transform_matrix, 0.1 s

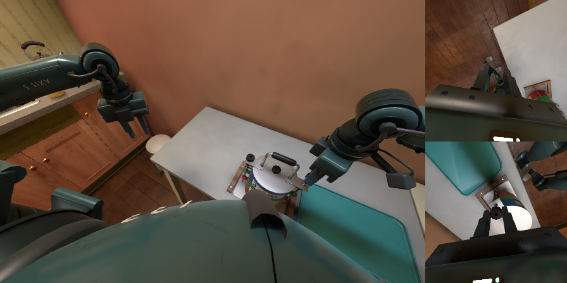R 348 -190 214, 0 0 -100, -82 57 0, 26. L 354 338 237, 0 0 -100, 61 -79 0, 33. Base. Head 16 49. Camera 105 21 561, 64 18 -75, 27 -96 0
right matrix: -0.567 -0.824 -0.001 0.348 -0.824 0.567 0.000 -0.190 0.000 0.001 -1.000 0.214; gripper: 0.026
left matrix: 0.789 0.615 -0.003 0.354 0.615 -0.789 0.000 0.338 -0.002 -0.002 -1.000 0.237; gripper: 0.033
base: 0.000 0.000 0.000
head: 0.271 0.851

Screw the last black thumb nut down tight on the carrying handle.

right matrix: -0.538 -0.843 -0.001 0.348 -0.843 0.538 0.000 -0.189 0.000 0.001 -1.000 0.204; gripper: 0.023
